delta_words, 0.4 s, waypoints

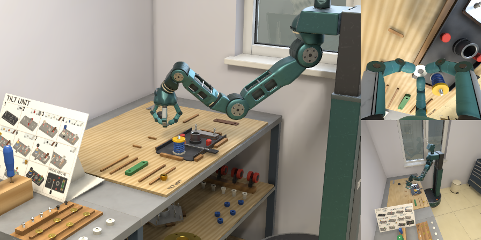R -57 753 2120, 1 100 0, 83 -1 -56, 24, tips 0 -21 136, 16 9 136, -18 10 137. Base. Camera 1629, 0 33 95, 100 0 0

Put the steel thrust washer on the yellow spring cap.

R right 27 up 8 near 87 ccw 9 close 15t500502499i496498498m504497498 B500500500
